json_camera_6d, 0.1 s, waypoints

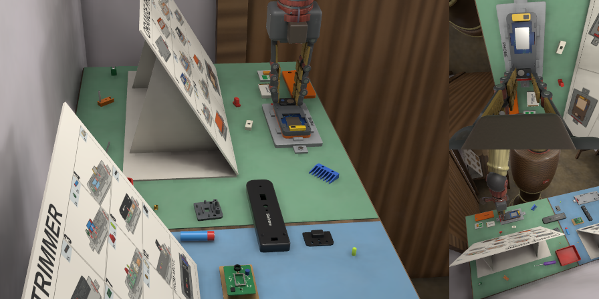R 121 -113 1256, -2 80 59, -99 4 -9, 31. Base. Camera 1418, 2 -85 -53
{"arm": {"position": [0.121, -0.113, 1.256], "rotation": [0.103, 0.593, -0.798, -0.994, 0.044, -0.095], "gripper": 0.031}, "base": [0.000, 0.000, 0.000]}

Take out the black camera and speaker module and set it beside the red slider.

{"arm": {"position": [0.122, -0.112, 1.257], "rotation": [0.103, 0.592, -0.799, -0.994, 0.045, -0.095], "gripper": 0.022}, "base": [0.001, 0.000, 0.000]}
